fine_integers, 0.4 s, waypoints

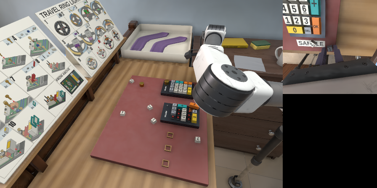R 530 -180 908, 0 1 -100, 30 -96 -1, 24. Camera 606 467 1387, 25 -70 -67, -96 -29 -6
52978,-18015,90763,-30959,-4693,-42,2404

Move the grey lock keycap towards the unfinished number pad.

52977,-18014,90464,-30962,-4686,-63,4
